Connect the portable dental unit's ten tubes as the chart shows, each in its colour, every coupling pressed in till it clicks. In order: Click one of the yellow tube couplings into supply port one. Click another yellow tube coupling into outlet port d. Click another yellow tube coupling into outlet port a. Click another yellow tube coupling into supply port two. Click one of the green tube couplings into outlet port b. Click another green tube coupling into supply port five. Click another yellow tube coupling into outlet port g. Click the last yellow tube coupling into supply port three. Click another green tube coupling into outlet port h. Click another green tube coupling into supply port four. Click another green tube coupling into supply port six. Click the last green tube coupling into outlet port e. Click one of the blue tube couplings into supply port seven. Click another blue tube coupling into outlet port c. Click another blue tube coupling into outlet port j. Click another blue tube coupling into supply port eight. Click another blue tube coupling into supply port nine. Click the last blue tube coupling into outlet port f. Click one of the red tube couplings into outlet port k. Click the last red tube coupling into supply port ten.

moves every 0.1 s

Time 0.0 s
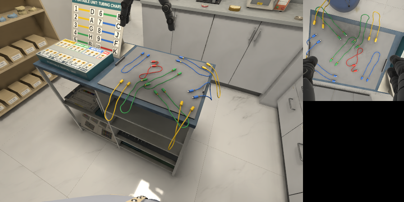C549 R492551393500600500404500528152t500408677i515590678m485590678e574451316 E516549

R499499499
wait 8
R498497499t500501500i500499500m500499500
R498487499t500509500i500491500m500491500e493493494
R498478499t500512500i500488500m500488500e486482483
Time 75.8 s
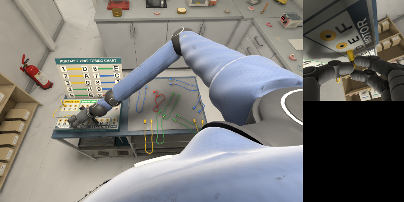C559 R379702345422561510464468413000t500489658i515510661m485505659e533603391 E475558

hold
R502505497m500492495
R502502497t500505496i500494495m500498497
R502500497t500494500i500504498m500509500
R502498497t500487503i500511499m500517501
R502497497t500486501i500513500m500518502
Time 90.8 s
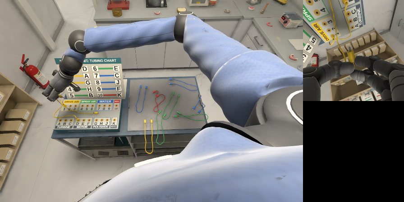C559 R367658356433573492475466409000t500490659i515511659m485504660e532589396 E475558

R435558482513506513500
R450558476512506513500e475560470
R468557475512506513500t500511493i500493496m500492495
R485549481509504510500t500508495i500495498m500494497e501553472
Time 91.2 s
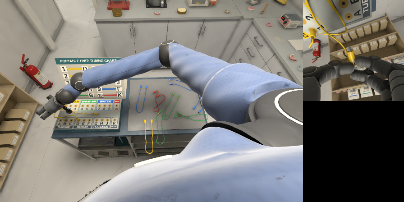C559 R348683346422562507473477407000t500490659i515511659m485504660e519613384 E475558

R496542489t500506497i500496499m500496498
R500533496502501503500t500504498i500498500m500498499
R501525499
R501513500
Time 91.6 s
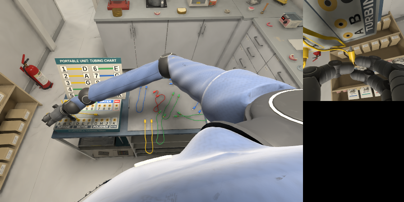C559 R346696345420559509473478406000t500490659i515511660m485504660e519625377 E475558

R500504499
hold
hold
hold
hold
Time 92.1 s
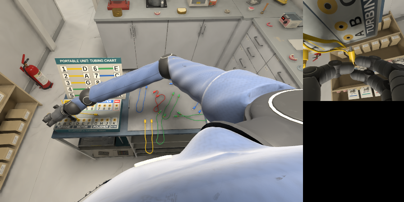C559 R346697345419558510473478406000t500490659i515512660m485504660e519626376 E475558

R501499499
hold
hold
hold
R499504499
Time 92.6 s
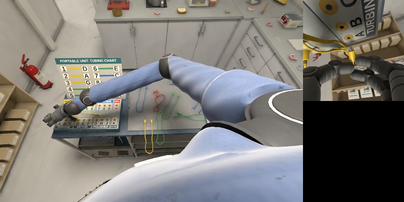C559 R347697345419558510473478406000t500490659i515512660m485504660e520626377 E475558

R499509499
R499510499
R500508499
R500507499
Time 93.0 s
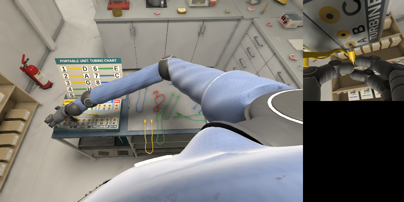C559 R347701345419559510473478406000t500490659i515512660m485504660e519628375 E475558

R500506499
R500504498
R502502498
R505500498t500505497i500496498m500496498
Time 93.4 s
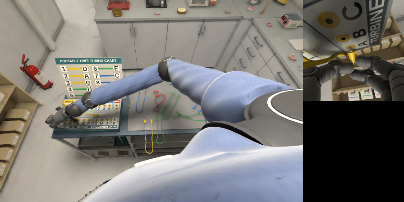C559 R346702345419558510473478406000t500490660i515512660m485504660e519628375 E475558

R508499497e505497503
R510498496t500506496i500495497
R511498496
R511499496t500507495i500494497m500495497
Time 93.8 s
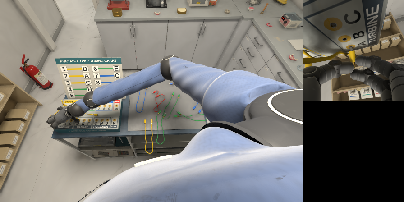C559 R350701345419558510473478406000t500490660i515512661m485504660e522627376 E475558

R510500496t500508495
R507502496i500493496m500494497
Rt500509494
R500499499i500493496m500493496
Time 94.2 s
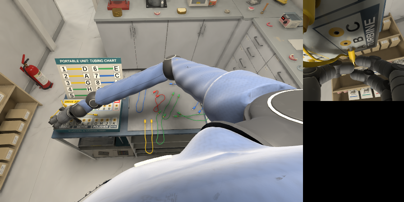C559 R352701344419558510473478406000t500490660i515512660m485504660e524628376 E475558

hold
hold
R500497499i500493496
R499495499
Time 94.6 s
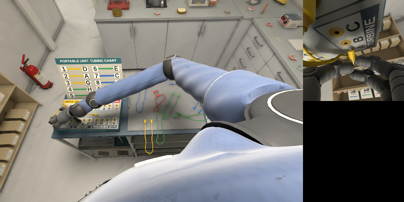C559 R352701344419558510473478406000t500490660i515512660m485504660e525627377 E475558

R498494499
R497493499t500510494
R492494500t500510493i500492496
R486495501
